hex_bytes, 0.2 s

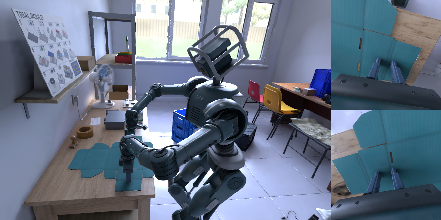R -178 688 1050, 0 100 0, 11 0 -99, 30. L -144 688 754, -1 100 0, 12 0 -99, 29. Base. Camera 703, 2 38 92, 100 -6 0

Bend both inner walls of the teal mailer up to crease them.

800800800800800800BAE800800800800800800BB2800800800
